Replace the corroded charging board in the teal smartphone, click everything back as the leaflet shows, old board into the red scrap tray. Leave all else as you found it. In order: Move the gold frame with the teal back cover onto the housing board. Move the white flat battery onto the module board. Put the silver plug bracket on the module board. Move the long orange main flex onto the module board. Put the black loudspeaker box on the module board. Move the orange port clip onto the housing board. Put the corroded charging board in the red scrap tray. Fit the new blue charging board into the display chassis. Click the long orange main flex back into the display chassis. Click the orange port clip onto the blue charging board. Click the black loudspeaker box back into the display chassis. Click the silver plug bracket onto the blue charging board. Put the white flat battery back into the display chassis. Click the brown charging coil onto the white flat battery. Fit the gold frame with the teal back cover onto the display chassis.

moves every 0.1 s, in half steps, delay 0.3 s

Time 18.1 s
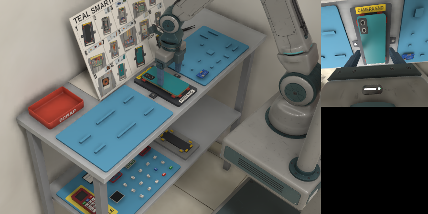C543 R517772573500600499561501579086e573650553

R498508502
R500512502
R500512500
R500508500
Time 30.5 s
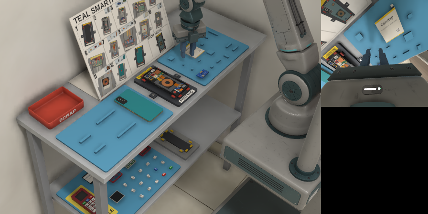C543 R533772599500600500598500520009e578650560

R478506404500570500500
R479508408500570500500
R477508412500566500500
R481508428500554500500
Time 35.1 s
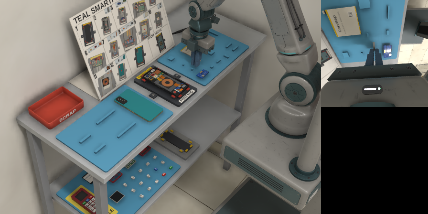C543 R543777600499600499578500438004e576650556

R500510500
R500510500
R500508500
hold
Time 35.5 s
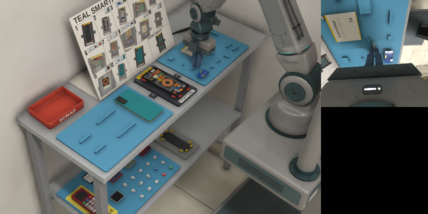C543 R544780601500600499578500438004e575651558

R500502500500500500510
R500500500500500500509
hold
hold
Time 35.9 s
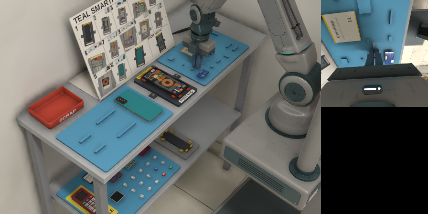C543 R544781601500600499578500438014e574652559

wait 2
R500498500
R500488500
R500478500500498500500
R499478496500492500500
R497482492500484500500
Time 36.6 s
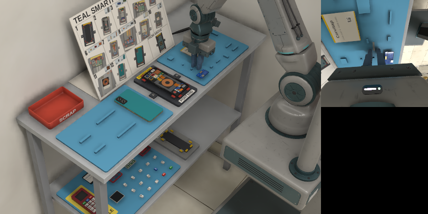C543 R543780601500600499578500438013e575651558

R489482481500468500500
R484478470500450500503
R478478457498434500500
R472482447498424500500
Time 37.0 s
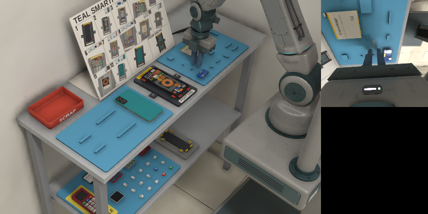C543 R543777600500600499583500444013e577649556

R467486442498418502500
R467492438500416502500
R469498440500416502500
R469504440500418500503
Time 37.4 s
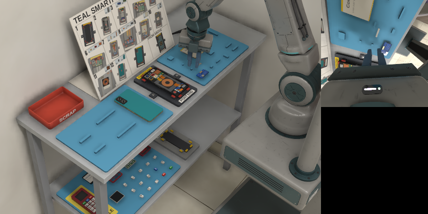C543 R538772591500600499599500488016e580647552

R469508442498420500500
R470510444498424500500
R475512455500438500500
R483510468500454500500
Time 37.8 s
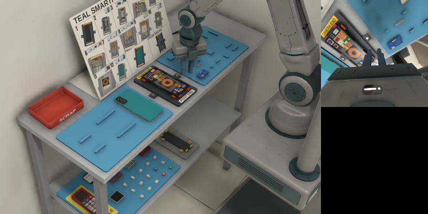C543 R531773577500600499586501551019e580646550

R489508481500472500500
R495504493498486500500
R497502496
hold
